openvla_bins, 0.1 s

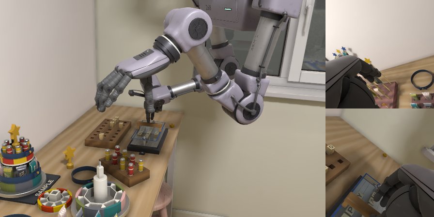R -61 45 1409, -6 92 38, 13 -37 92, 22, tips 15 29 124, 22 66 125, 5 65 126, -12 43 56, -28 39 51. L -81 -6 690, -21 94 27, 92 9 39, 96, tips 15 12 123, 26 -105 124, 5 -106 125, -16 -106 122, -40 -102 103. Base. Camera 620, 5 -94 -33

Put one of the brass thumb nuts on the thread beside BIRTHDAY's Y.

128 127 128 128 128 128 58 128 128 128 128 128 128 128 128 128 128 126 129 128 128 128 128 128 128 128 128 128 255 128 128 128 128 128 128 128 128 128 128 128 128 128 128 128 128 128 128
